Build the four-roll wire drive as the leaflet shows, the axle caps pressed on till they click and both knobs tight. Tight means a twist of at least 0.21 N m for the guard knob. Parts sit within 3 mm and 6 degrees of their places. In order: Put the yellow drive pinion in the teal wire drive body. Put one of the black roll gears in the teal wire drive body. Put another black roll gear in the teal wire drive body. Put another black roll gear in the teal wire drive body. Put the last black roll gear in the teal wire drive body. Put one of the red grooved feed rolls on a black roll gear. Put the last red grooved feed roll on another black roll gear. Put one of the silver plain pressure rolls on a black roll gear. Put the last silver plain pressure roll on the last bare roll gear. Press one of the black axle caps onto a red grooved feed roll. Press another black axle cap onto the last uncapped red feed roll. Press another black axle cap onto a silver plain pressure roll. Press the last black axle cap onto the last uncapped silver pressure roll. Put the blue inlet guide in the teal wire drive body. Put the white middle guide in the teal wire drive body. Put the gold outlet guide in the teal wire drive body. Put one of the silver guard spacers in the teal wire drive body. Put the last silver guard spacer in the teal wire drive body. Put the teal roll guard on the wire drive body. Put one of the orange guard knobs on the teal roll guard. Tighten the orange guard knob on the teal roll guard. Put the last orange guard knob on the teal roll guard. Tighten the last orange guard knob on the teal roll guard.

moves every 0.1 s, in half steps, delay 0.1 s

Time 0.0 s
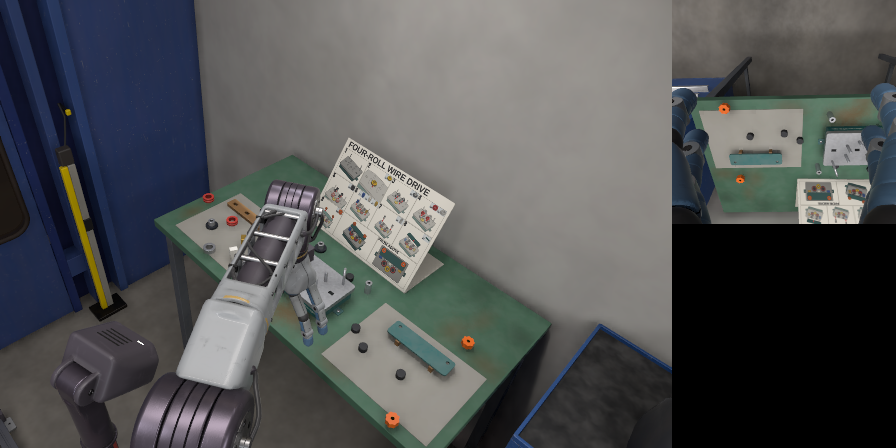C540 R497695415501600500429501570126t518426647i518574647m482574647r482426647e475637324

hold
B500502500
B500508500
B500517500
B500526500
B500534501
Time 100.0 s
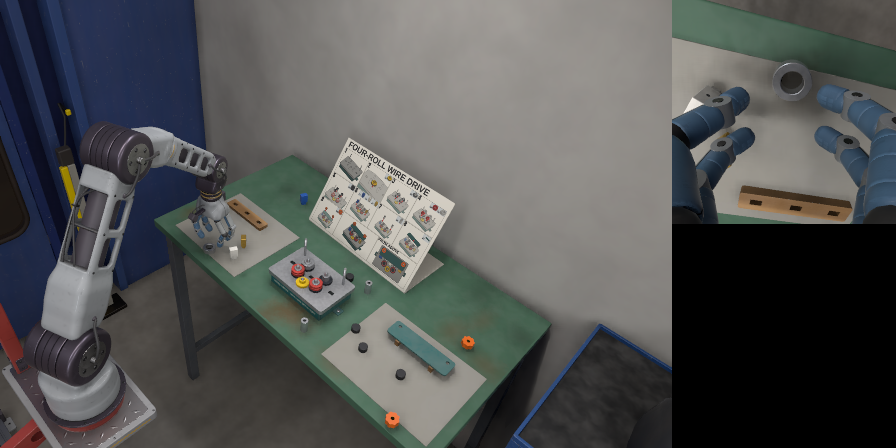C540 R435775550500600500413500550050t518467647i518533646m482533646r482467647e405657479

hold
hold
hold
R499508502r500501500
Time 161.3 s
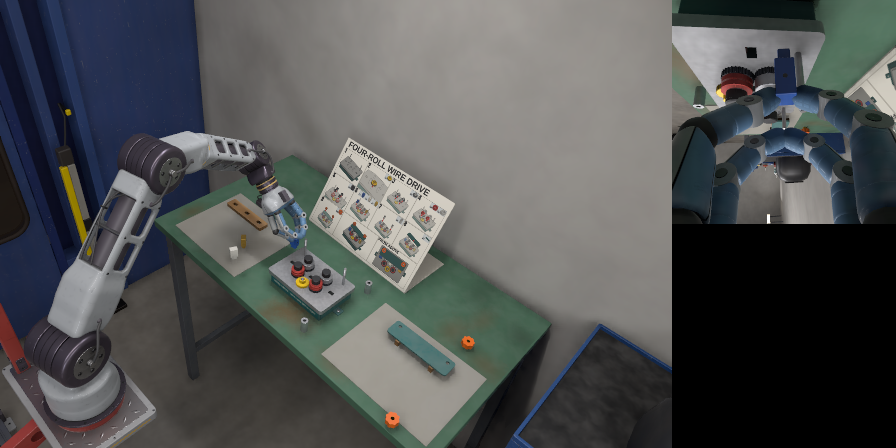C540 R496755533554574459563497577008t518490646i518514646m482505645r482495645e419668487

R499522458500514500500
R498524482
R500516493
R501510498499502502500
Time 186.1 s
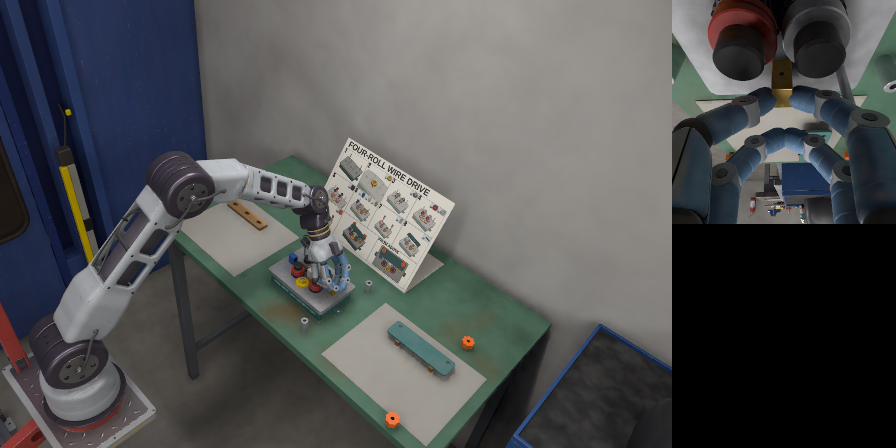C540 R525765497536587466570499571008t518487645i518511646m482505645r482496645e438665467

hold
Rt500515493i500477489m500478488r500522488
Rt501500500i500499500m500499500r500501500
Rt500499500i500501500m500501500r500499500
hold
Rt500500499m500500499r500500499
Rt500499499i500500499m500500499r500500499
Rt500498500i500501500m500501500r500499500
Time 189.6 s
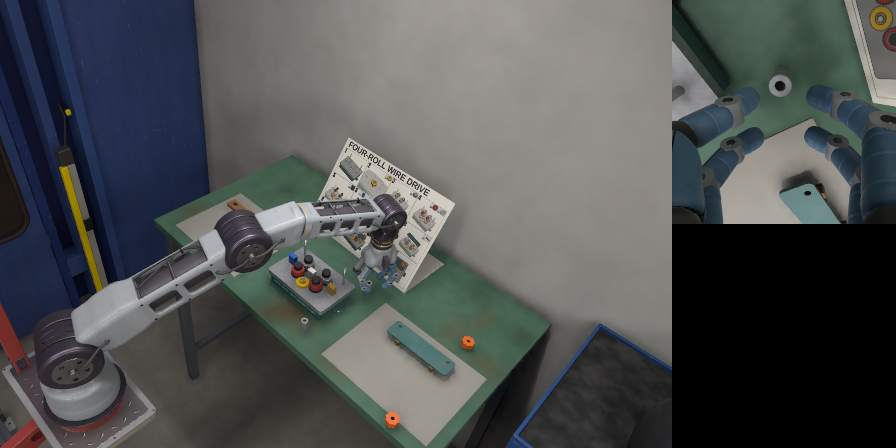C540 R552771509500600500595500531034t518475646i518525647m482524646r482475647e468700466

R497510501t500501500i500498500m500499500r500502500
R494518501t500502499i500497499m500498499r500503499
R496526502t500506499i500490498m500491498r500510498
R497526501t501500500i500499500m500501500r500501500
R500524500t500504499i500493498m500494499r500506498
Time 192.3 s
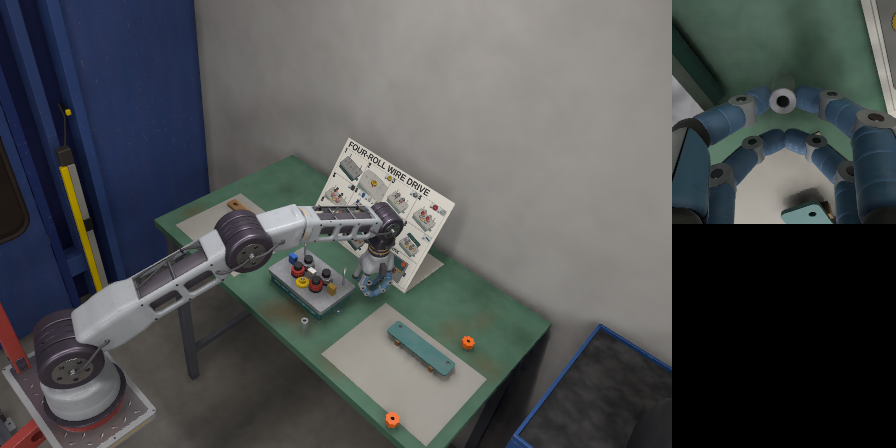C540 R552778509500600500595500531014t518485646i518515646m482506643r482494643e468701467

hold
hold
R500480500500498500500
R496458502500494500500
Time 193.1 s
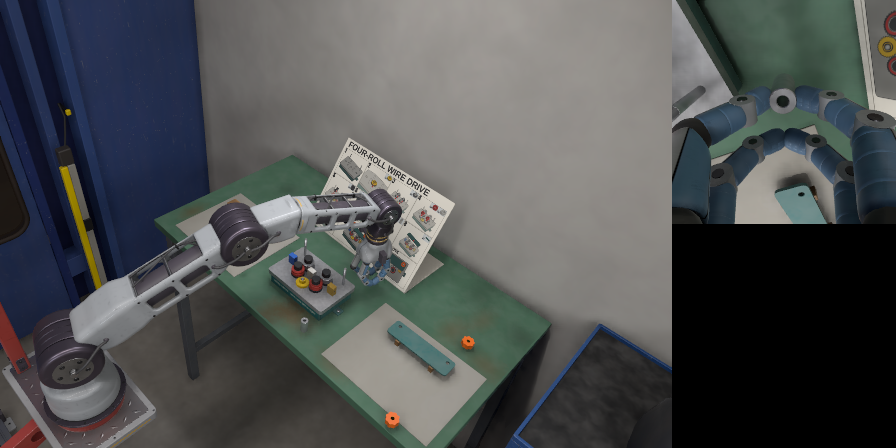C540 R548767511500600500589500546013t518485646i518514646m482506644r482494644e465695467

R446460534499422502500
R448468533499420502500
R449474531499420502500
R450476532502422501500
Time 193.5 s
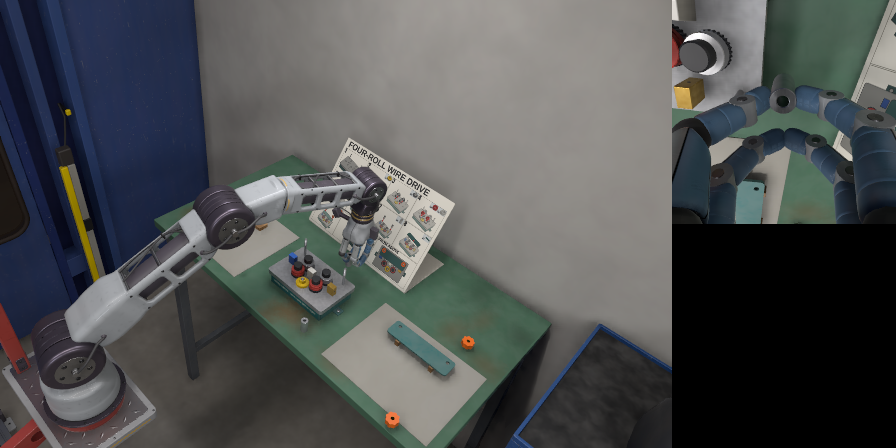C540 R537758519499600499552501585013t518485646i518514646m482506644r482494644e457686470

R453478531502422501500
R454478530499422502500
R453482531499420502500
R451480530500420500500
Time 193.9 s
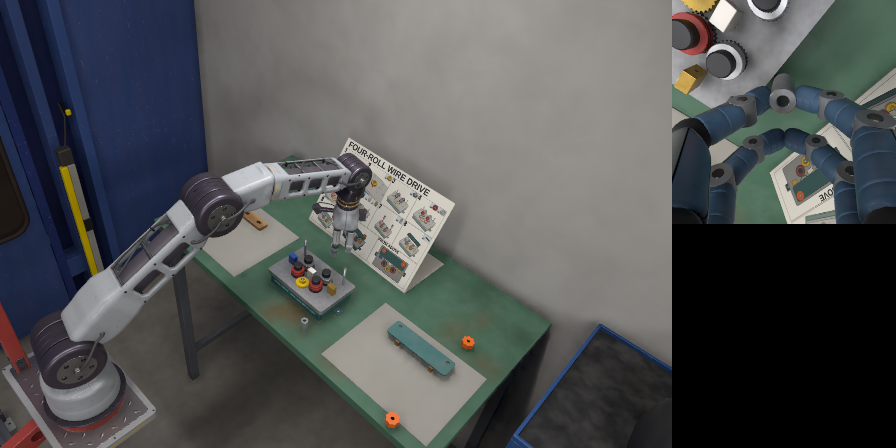C540 R527753525499600499499501600013t518485646i518514646m482506644r482494644e451680472

R450480532500422500500
R448478533500422500500
R444480535499422502500
R443482536500426500500
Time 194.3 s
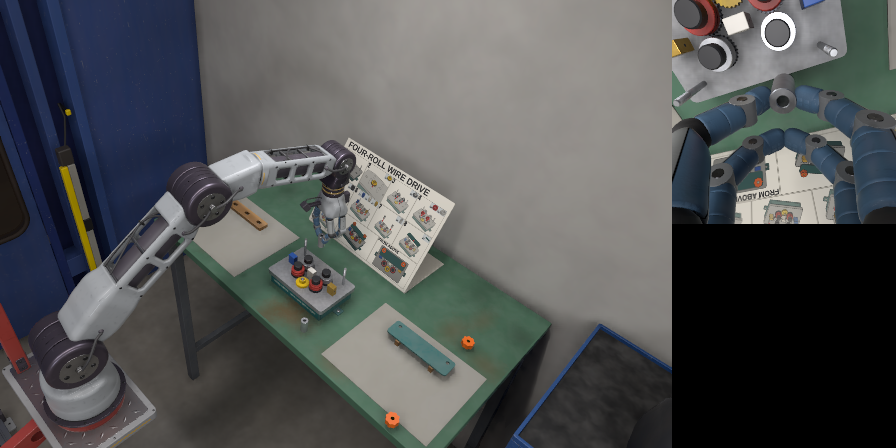C540 R517749532500600498445501584013t518485646i518514646m482506644r482494644e445675474

R450492532500440500500
R461500522500458500500
R477510513500476500500
R491514506500490500500
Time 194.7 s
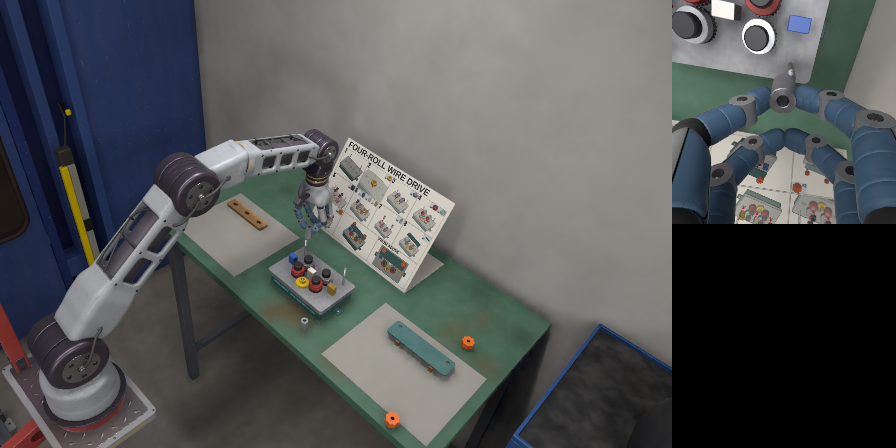C540 R507747538500600498415502553013t518485646i518514646m482506644r482494644e438671476

R499508502
hold
hold
hold
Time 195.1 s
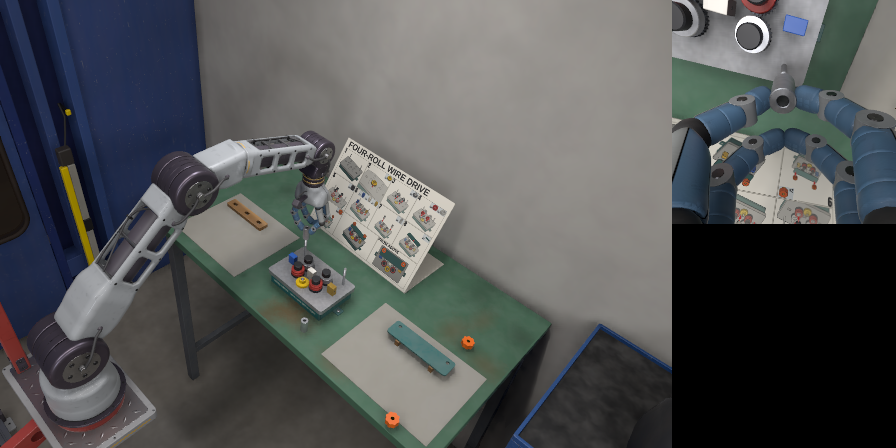C540 R506749539501600498413502549013t518485646i518514646m482506644r482494644e438671477

R500502500
R500506500
R501508498
R501510498
R500512500
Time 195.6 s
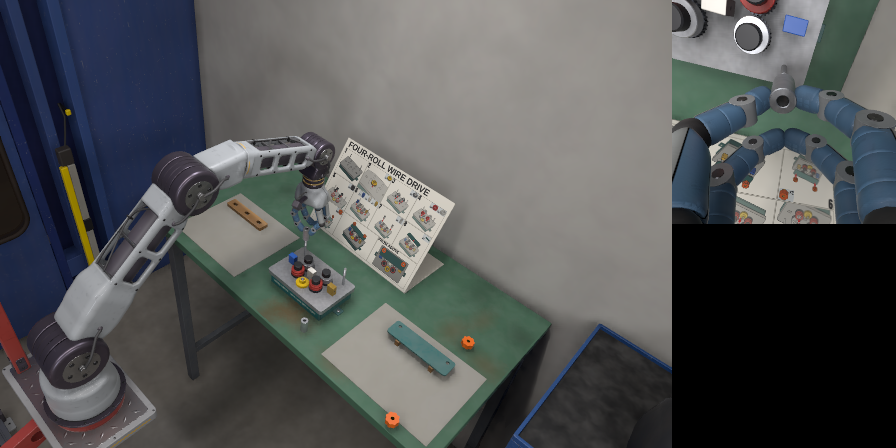C540 R506750539500600498413502549013t518485646i518514646m482506644r482494644e438672477

R500512500
R500512500
R500512500
R500512500
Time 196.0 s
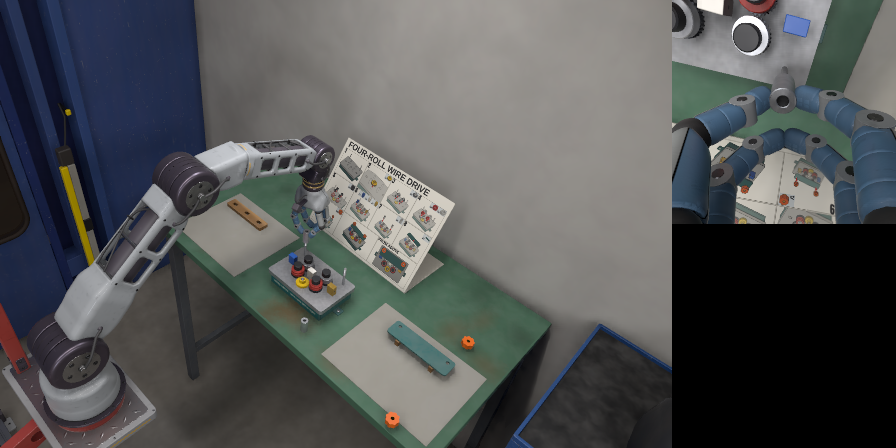C540 R506753539501600498413502549013t518485646i518514646m482506644r482494644e438672477

R500510500t500513494i500483493r500512494
R500512500
R500512500
R500512500
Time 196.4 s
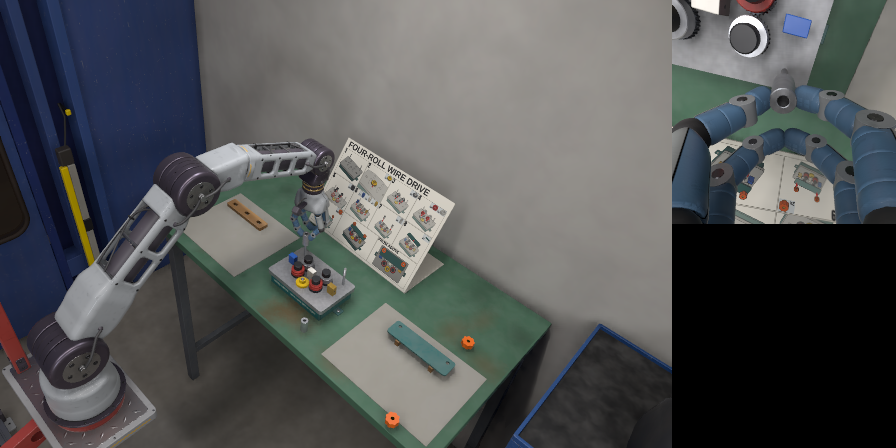C540 R506755539500600498413502549013t518486646i518515646m482506644r482494644e439672477

R500510500
R500510500
R500510500
R500512500
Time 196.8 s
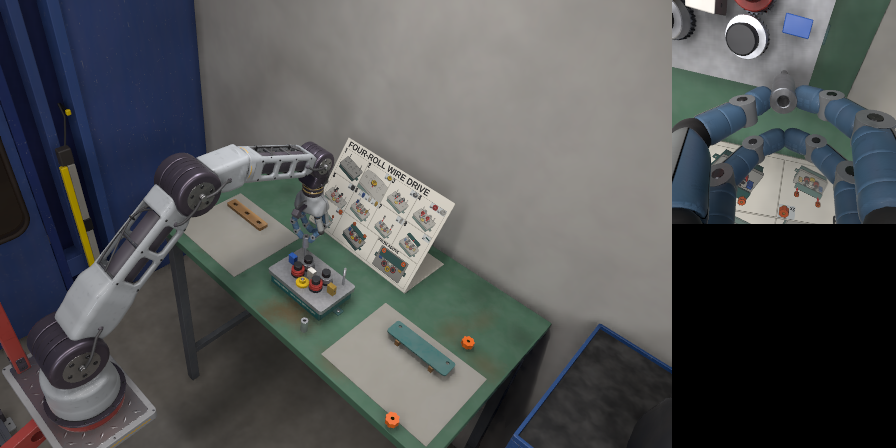C540 R506757539500600498413502549013t518486646i518515646m482506644r482494644e439673477

R500512500
R500512500
R500510500
R500510500
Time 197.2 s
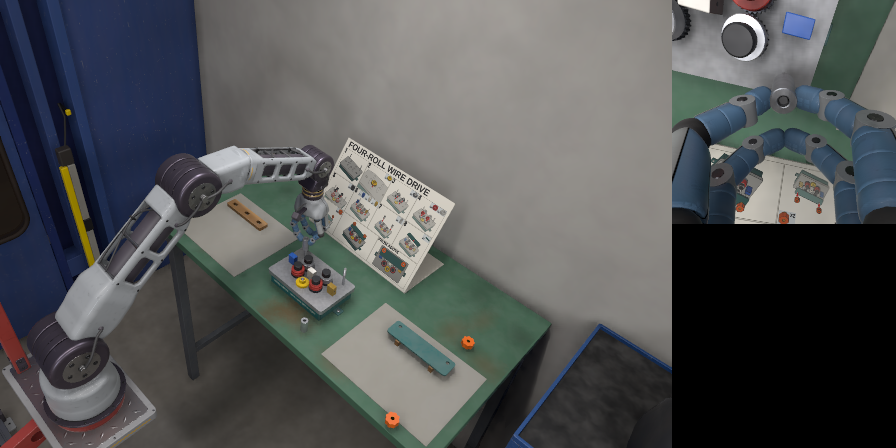C540 R506760539500600498413502549013t518486646i518515646m482506644r482494644e439673478

R500510500
R500512500
R500512500
R500512500
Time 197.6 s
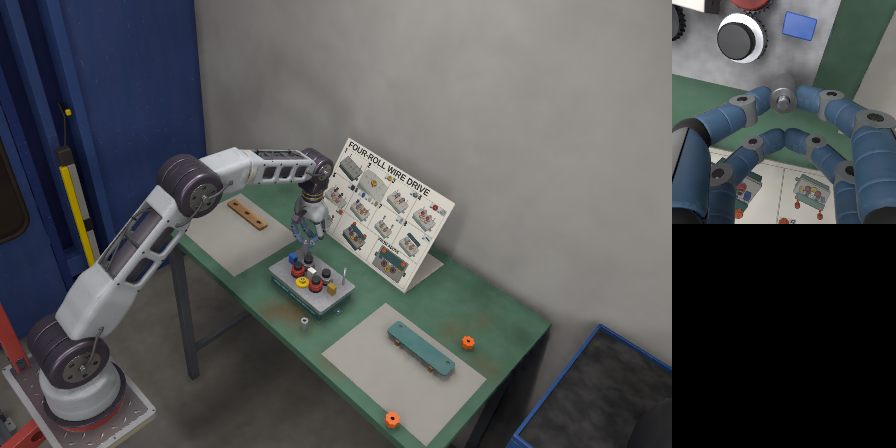C540 R506762539500600498413502549013t518486646i518515646m482506644r482494644e440674478

R500512500
R500512500
R498512499
R498512499
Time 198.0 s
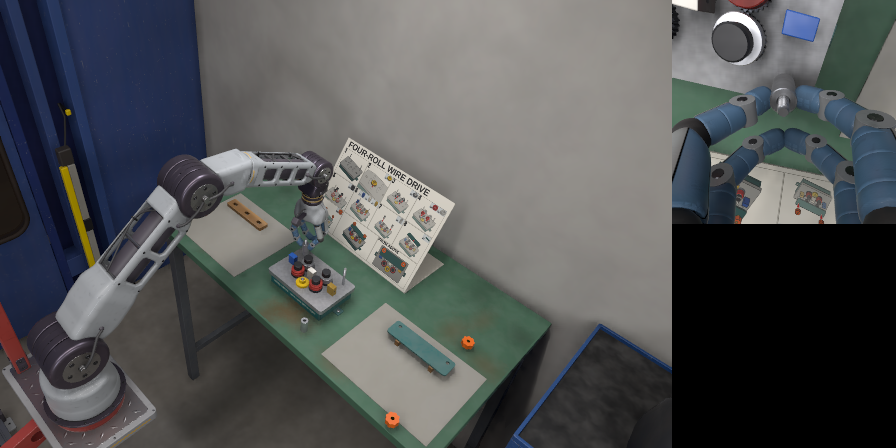C540 R506764539500600498413502549013t518486646i518515646m482506644r482494644e440675479

R500512500
R502510501
R500506500
hold
R500500500
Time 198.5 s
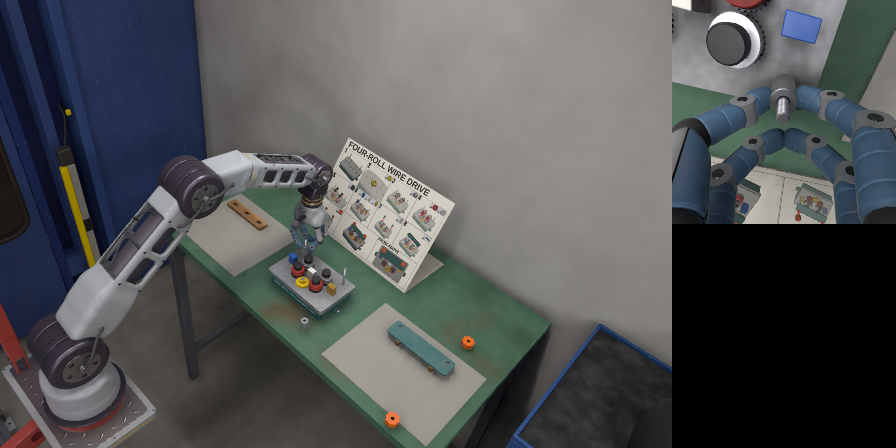C540 R506766539500600498413502549013t518486646i518515646m482506644r482494644e440675479

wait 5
Rt500511496i501485494m500490495r500510495
Rt500505498i500493498m500496498r500504498
Rt500499500i500500501m500501500r500499500
R500500500i500501500
Rt500499500
Ri500501499m500501500r500499500
Rt500498500i500502500m500502500r500498500
Rt500497500i500503500m500503500r500497500
Ri500502500m500502500r500498500
Rm500507501r500493501
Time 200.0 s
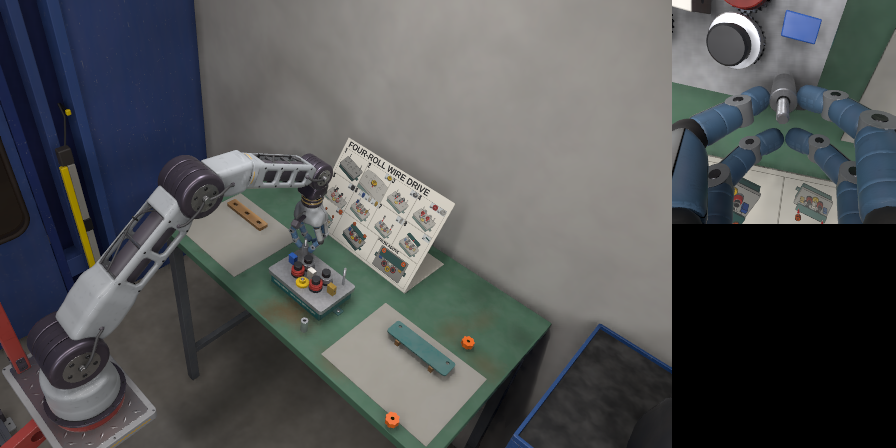C540 R506766539500600498413502549020t518482646i518518646m482509644r482491644e440675479

Rm500508502r500492502
Rm500508502r500492502
hold
R500498500i500500501m500503501r500497501
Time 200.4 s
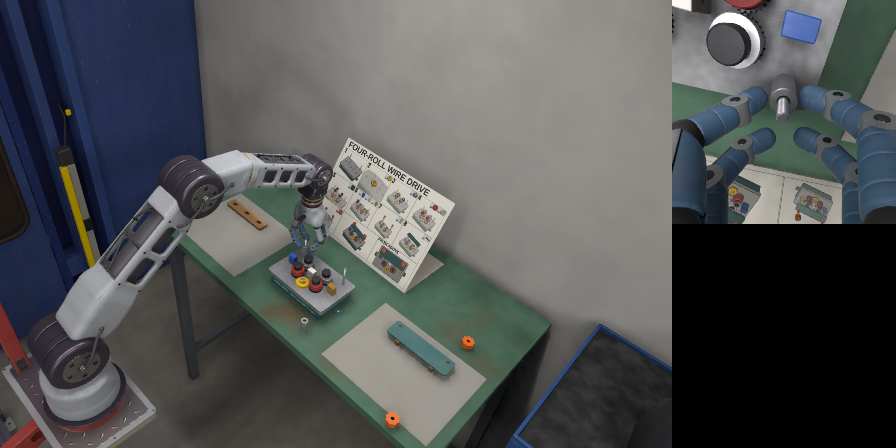C540 R506766539500600498413502549023t518481646i518519646m482516646r482484646e440675479

Rt500500501
hold
Rr500499500
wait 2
R500480500500504500500t500498500i500502500m500503500r500498500
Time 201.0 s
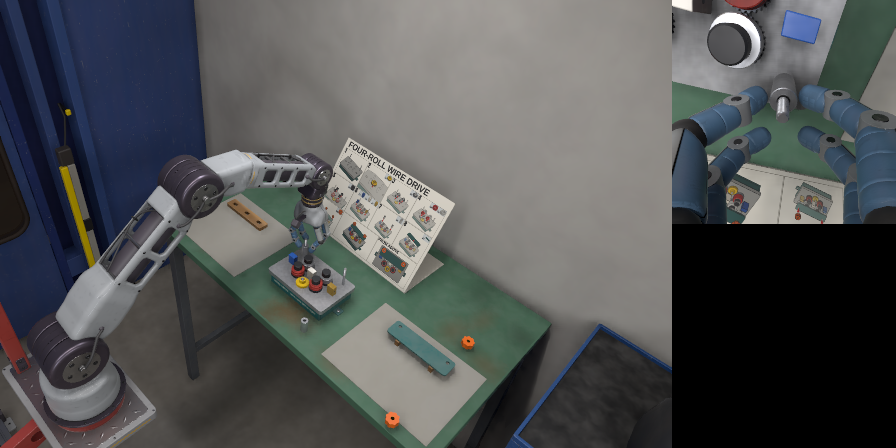C540 R506766539500600498413502549023t518481647i518519647m482519647r482481647e440675479

R501458496500508500500t500494500i500506500m500506500r500494500
R500434478500522500500
R503426459500536500500
R502434439500556500500
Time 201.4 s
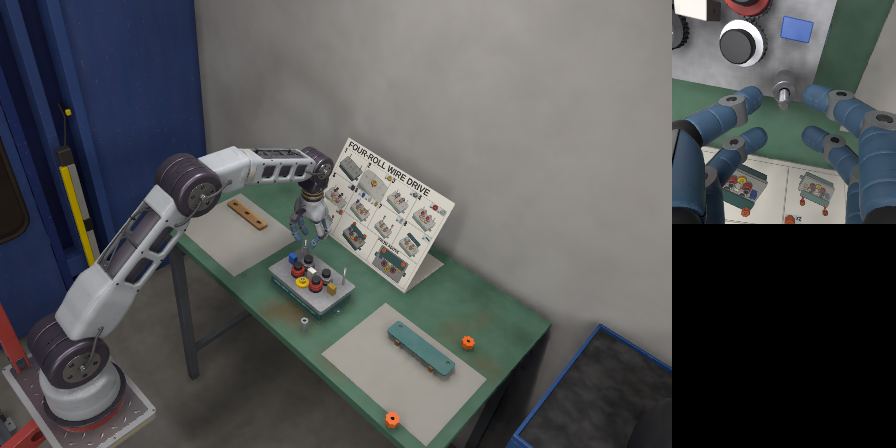C540 R506759538500600498417502555031t518476647i518523647m482523647r482477647e439672477

R504460428500570500500
R503482426500576500500
R504496428500578500500
R502506432499578502500
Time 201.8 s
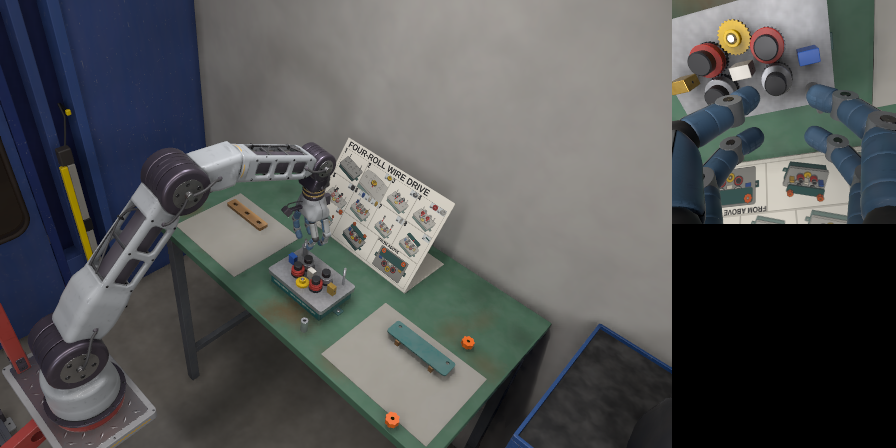C540 R506749524500600498450502586034t518475647i518525647m482525647r482475647e435663467

R502510435499578502500
R503514437500578500500
R502516439500578500500
R502520439500578500500
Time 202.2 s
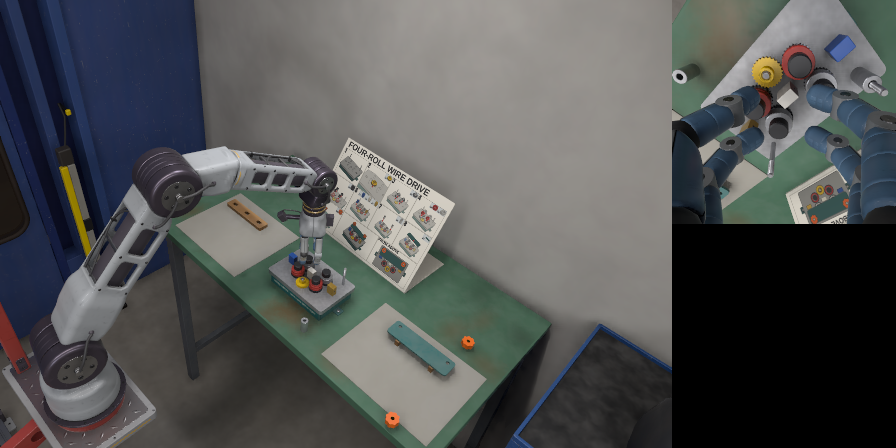C540 R506751510499600499503501600035t518475647i518525647m482525647r482475647e434659459

R503522437500578500500
R503520437500578500500
R504522436500578500500
R502522435498578499500
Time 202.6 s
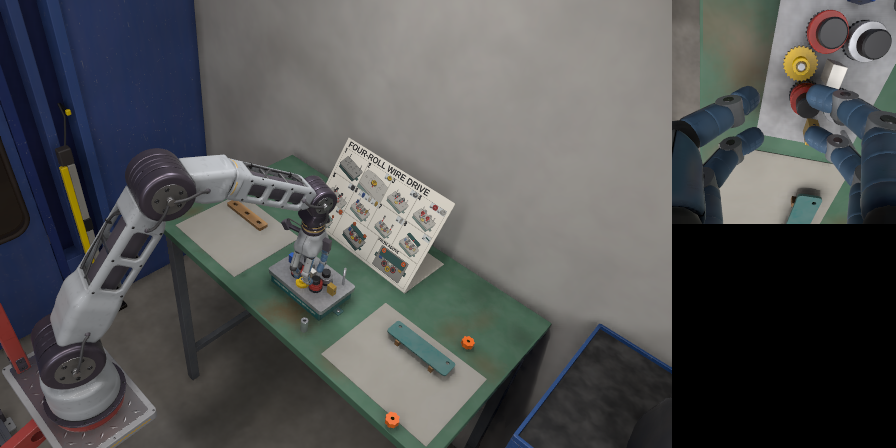C540 R506755497499600500556501583035t518475647i518525647m482525647r482475647e433655453

R503526430498578499500
R502534425498578499500
R503540423500576500500
R502544435500562500500
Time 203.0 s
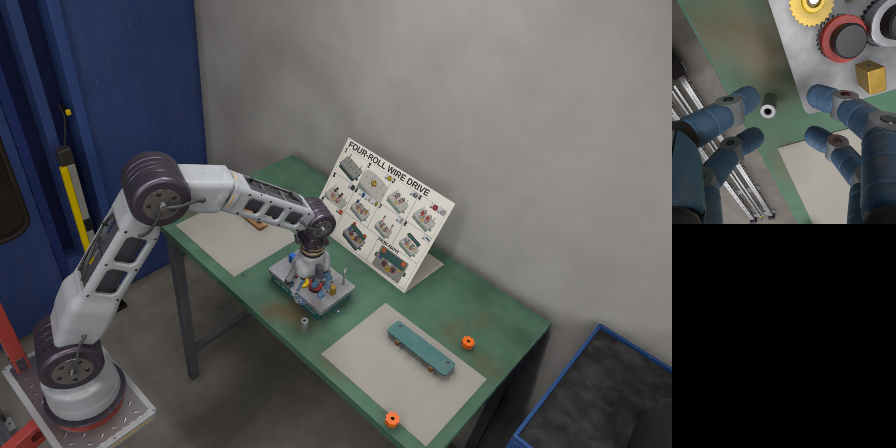C540 R507761483500600500591500540035t518475647i518525647m482525647r482475647e432653447

R501544451498542499500
R501536469498524499500
R500526486500512500500
R501514496
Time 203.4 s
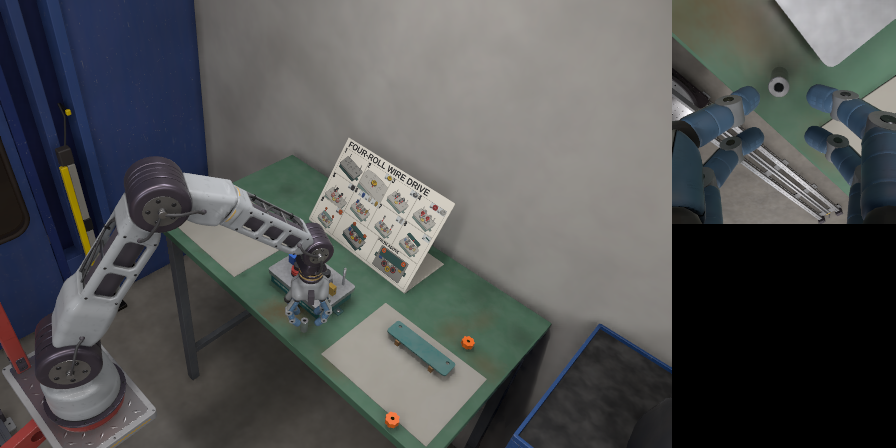C540 R507769472500600500600500508035t518475647i518525647m482525647r482475647e434654444

R501506498
hold
hold
R494510501t500502500i500498500m500498500r500502500
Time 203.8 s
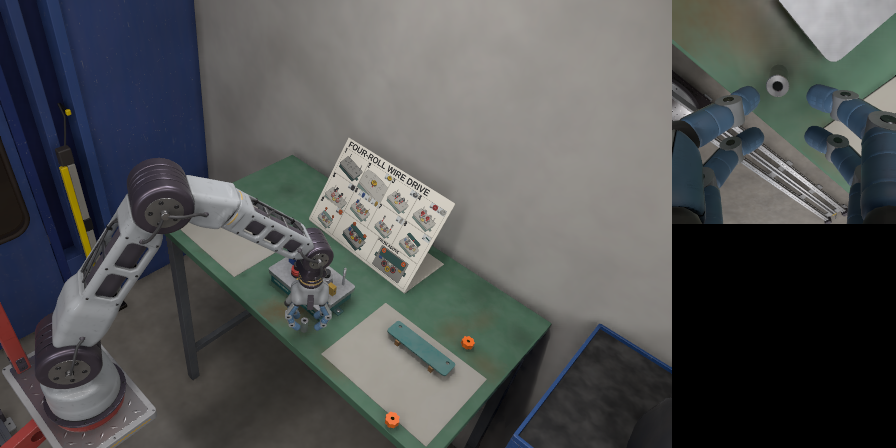C540 R507771472500600500600500506035t518475647i518525647m482525647r482475647e435654443

R492520502t500504499i500495499m500496499r500504499
R493526503t500508498i500489497m500489497r500511497
R497528501t500502500i500497500m500498500r500502500
R500524500t500498501i500502501m500502501r500498501
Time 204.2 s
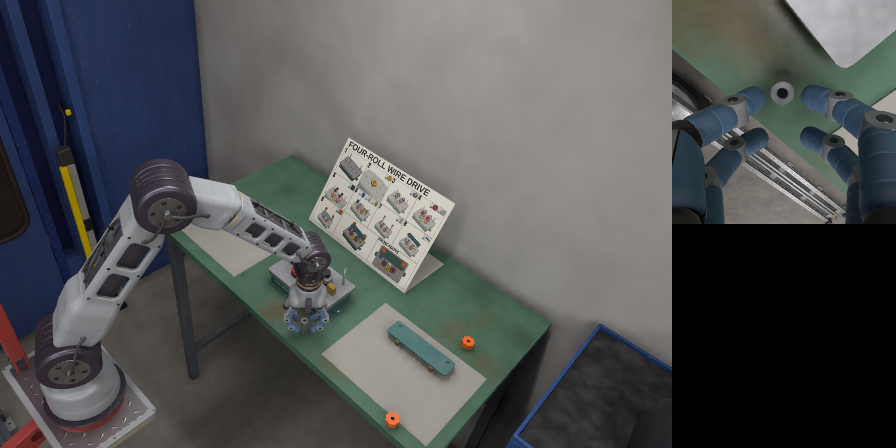C540 R506775472500600500600500506023t518480646i518519645m482519645r482481645e436655444

R500516500
R500508500t500498500
Ri500502500
hold
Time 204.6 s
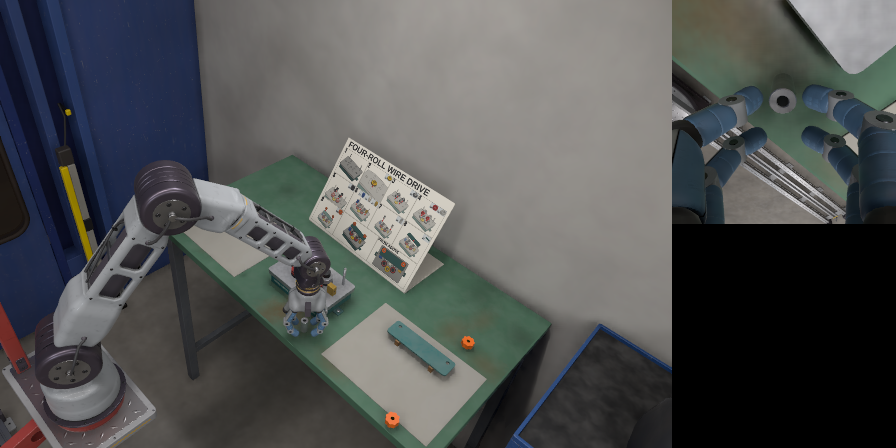C540 R506778472500600500600500506029t518477647i518522647m482522647r482477647e438656445

hold
Rt500502500i500497500m500498500r500502500
Rt500505500i500494500m500495500r500505500
hold
Rt500505500i500494500m500495500r500505500
Rt500505500i500494500m500495500r500505500
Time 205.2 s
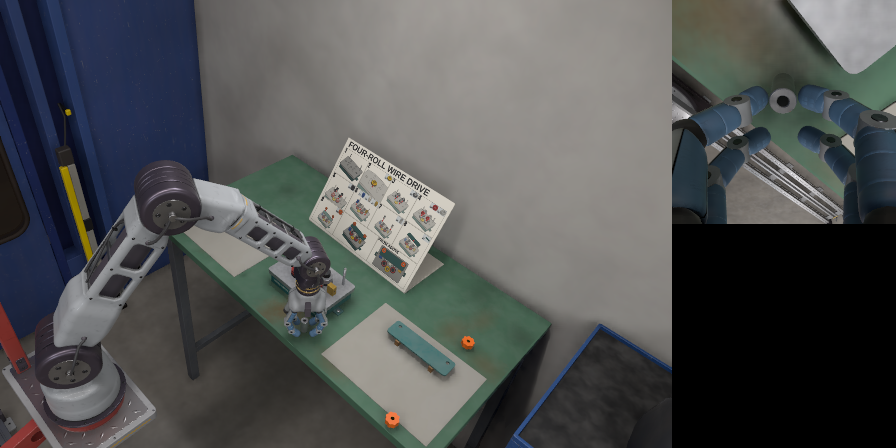C540 R506778472500600500600500506021t518482647i518518647m482518647r482481647e438656445

Rt500505500i500494500m500495500r500505500
Rt500499500i500499500m500495500r500505500
Rt500499500m500495500r500505500
Rt500505498i500492497m500495498r500504498
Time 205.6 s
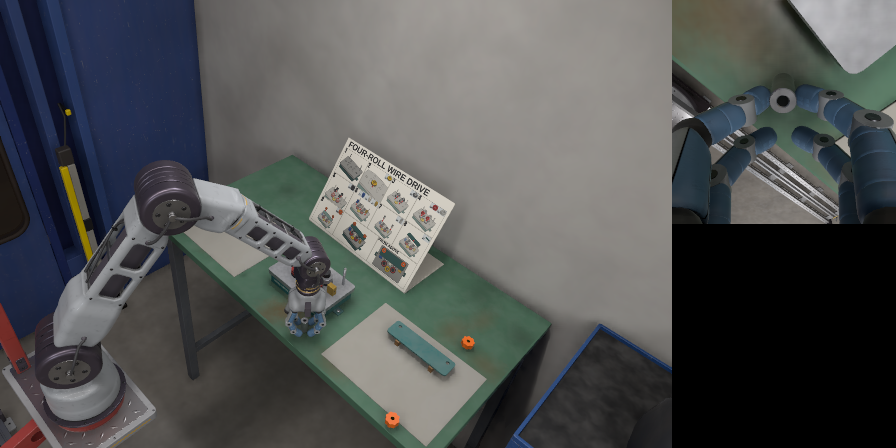C540 R506778472500600500600500506017t518483647i518516648m482513647r482487647e438656445

Rt500512496i500485494m500489495r500510495
Rt500516494i500478491m500484492r500516492
Rt500515494i500478490m500486493r500514493
Rt500515494i500477490
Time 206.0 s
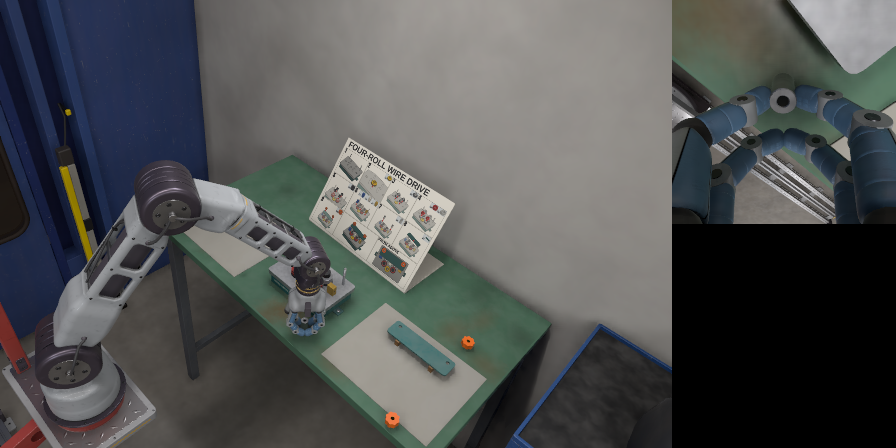C540 R506778472500600500600500506013t518485647i518514647m482505644r482494643e438656445

Ri500478490
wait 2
R500482500
R502460504498496499500
R512436518500480500500
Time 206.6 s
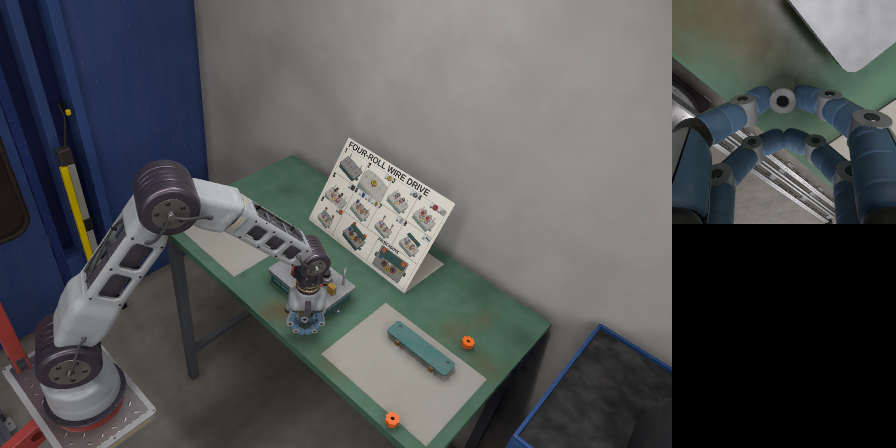C540 R506776472500600500600500506013t518485647i518514647m482505643r482494643e437656445

R526428534500460500500
R534434546500442500500
R537448553500430500500
R538464551502424501500
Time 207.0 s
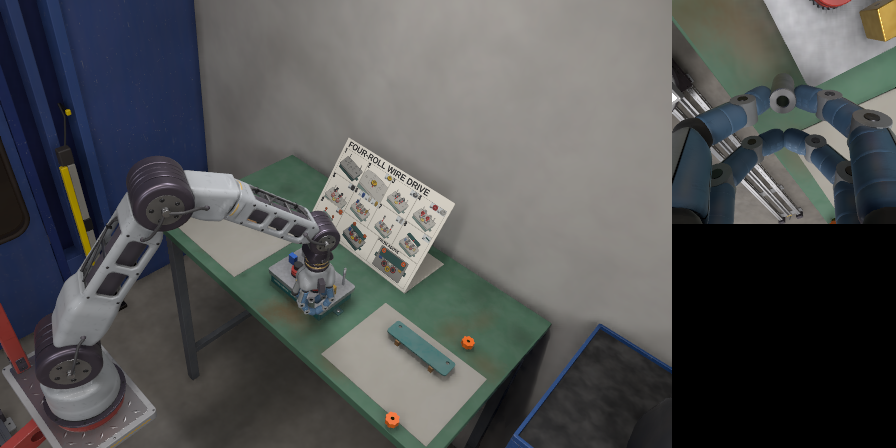C540 R511762479500600500593500537013t518485647i518514647m482505643r482494643e435654445

R537470549502422501500
R536474547500422500500
R534478546500424500500
R534480546500424500500
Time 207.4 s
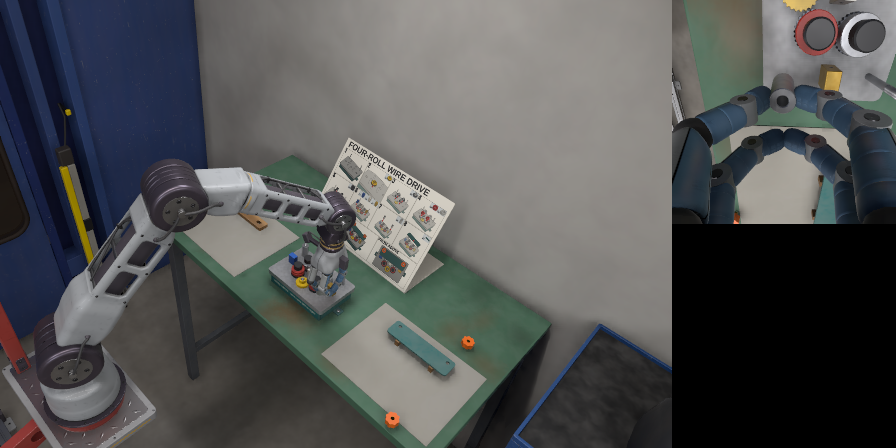C540 R519756489499600500560501580013t518485647i518514647m482505643r482494643e439659450

R534482546500422500500
R536480547500422500500
R537480549500424500500
R538480551500424500500
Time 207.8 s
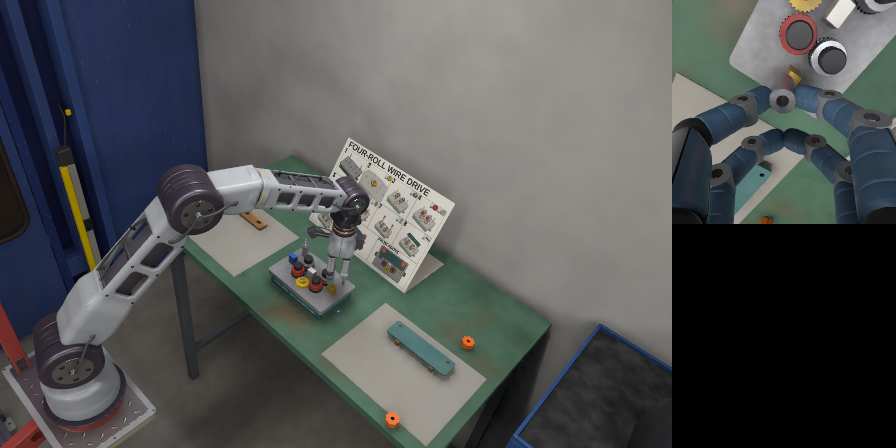C540 R526752498499600499509501600013t518485647i518514647m482505643r482494643e445665456

R537480553500428500500
R532484545500444500500
R526490534500460500500
R517498521501476498500
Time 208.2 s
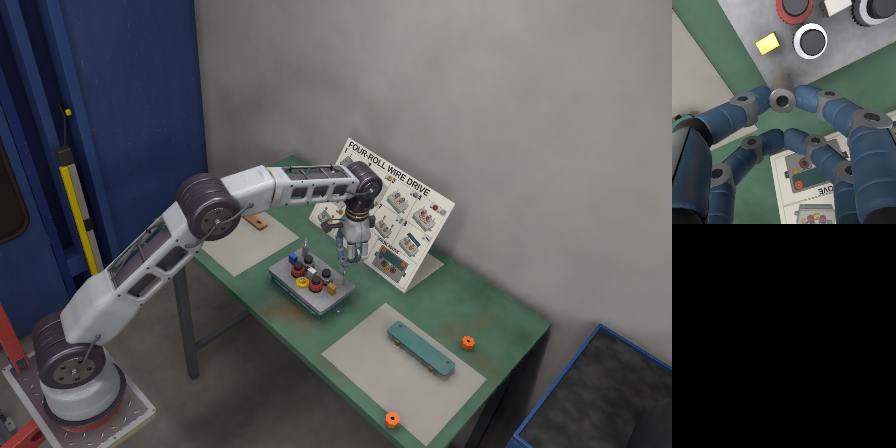C540 R534748508499600498464502593013t518485647i518514647m482505643r482494643e452675462

R508504513501488498500
R504504505
hold
hold
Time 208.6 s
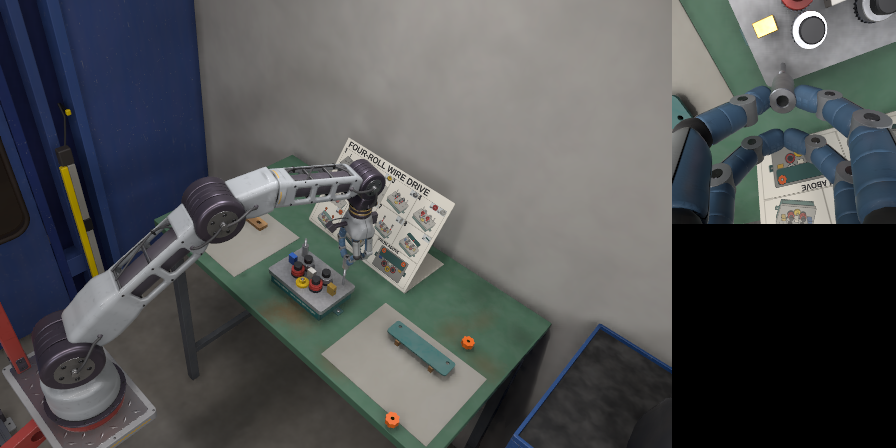C540 R535749510500600498456501590013t518485647i518514647m482505643r482494643e454678465

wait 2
R498504499
R497508498
R498510499
R500512500
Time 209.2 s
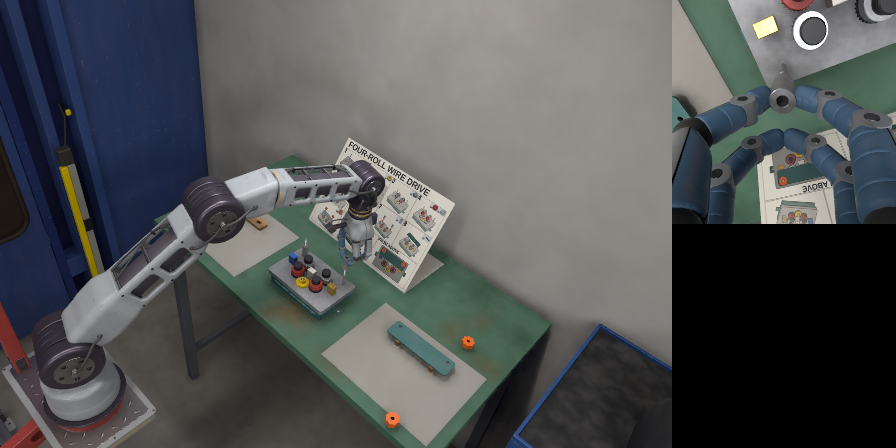C540 R535749510500600498457501590013t518485647i518514647m482505643r482494643e454678464

R500514500
R500512500
R500510500
R500510500
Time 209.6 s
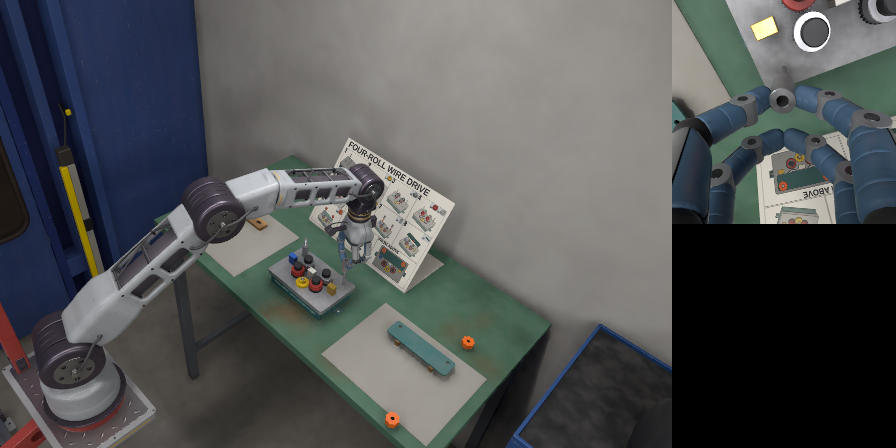C540 R535752510500600498457501590013t518485647i518514647m482505643r482494643e454678464

R500510500
R500512500
R500512500
R500512500
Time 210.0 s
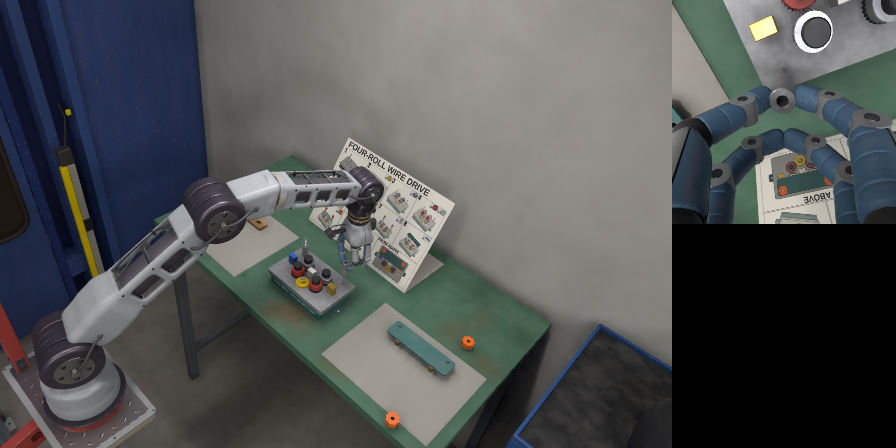C540 R535754510500600498457501590013t518485647i518514647m482505643r482494643e454678465

R500512500
R500512500
R501510498
R501510498
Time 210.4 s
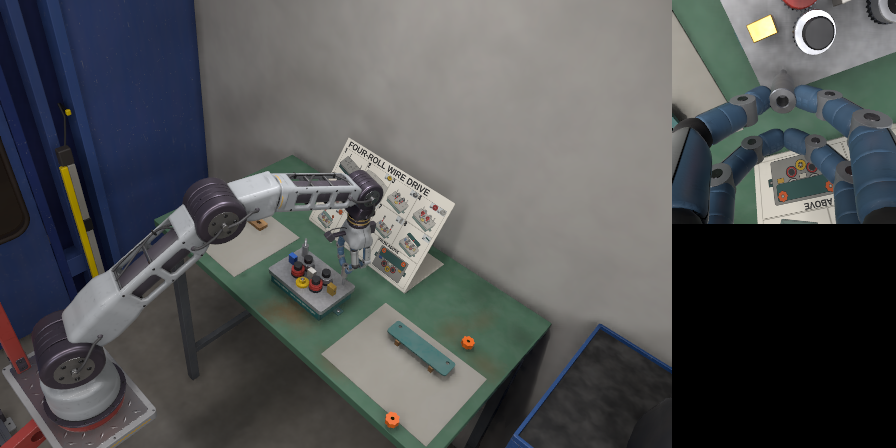C540 R535757510500600498457501590013t518485647i518514647m482505643r482494643e455679465

R500512500
R500512500
R500512500
R500512500
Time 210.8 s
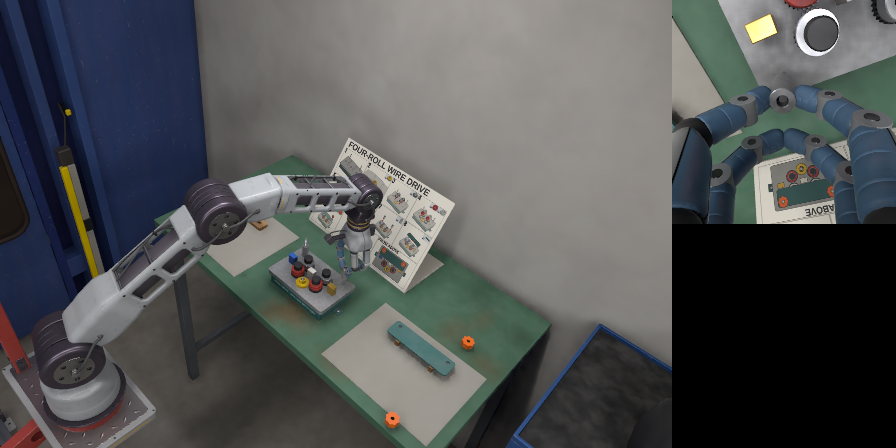C540 R535759510500600498457501590013t519485647i518514647m482505643r482494643e455679465

R500512500
R500512500
R500512500
R500512500
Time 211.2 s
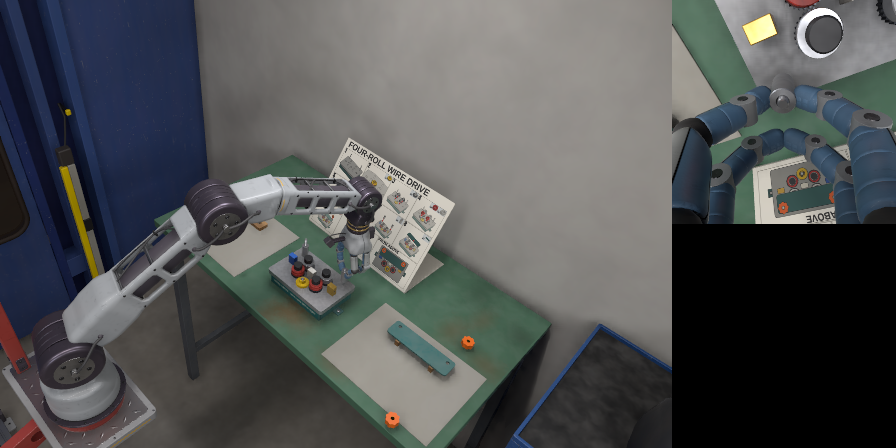C540 R535761510500600498457501590013t519485647i518514647m482505643r482494643e455680465

R500510500
R500510500
R500512500
R500512500
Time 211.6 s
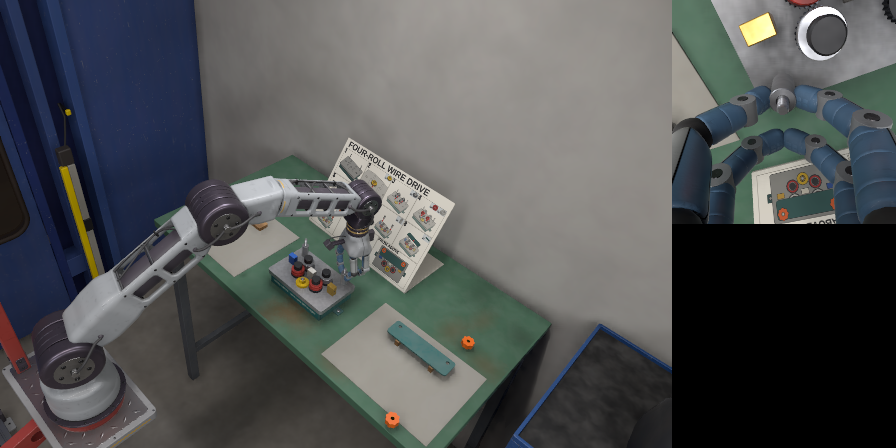C540 R535764510500600498457501590013t519485647i518514647m482505643r482494643e456680465

R500512500
R500510500
hold
hold
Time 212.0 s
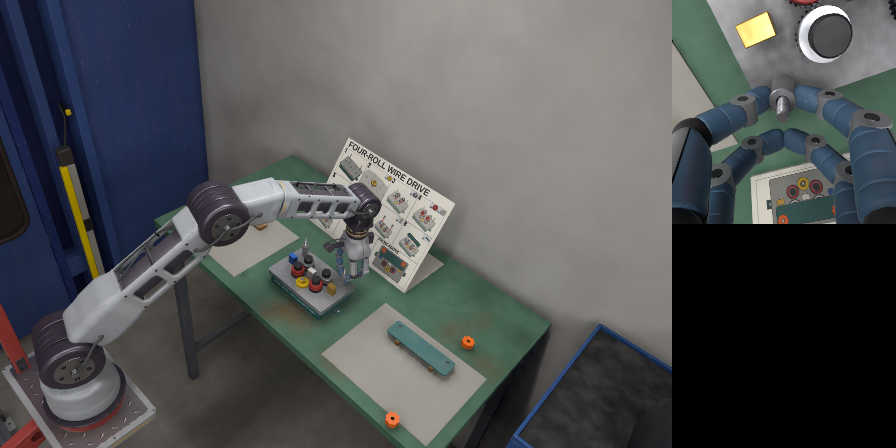C540 R535766510500600498457501590013t519485647i518514647m482505643r482494643e456681465

R500500500
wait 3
Rt500509496i500487495m500493497r500507497
R500504500t500502499i500498499m500499499r500501499
Rt500499500i500501500m500501500r500499500
hold
Rt500499500m500501500r500499500
Rt500499500i500501500m500501500r500499500
